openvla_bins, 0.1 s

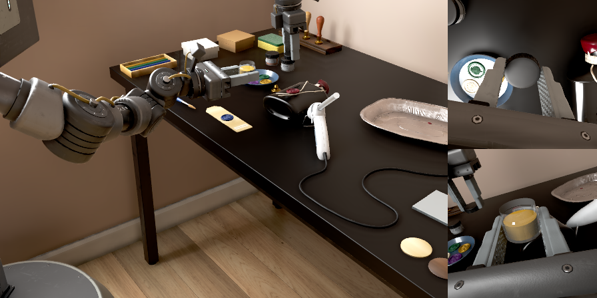R 59 -176 1297, 92 -21 34, 40 45 -80, 36. L 179 -256 1485, 12 85 52, 28 47 -83, 39. Camera 614, -2 -87 -50

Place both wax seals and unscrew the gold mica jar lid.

128 128 128 128 128 128 60 128 140 135 128 128 128 66
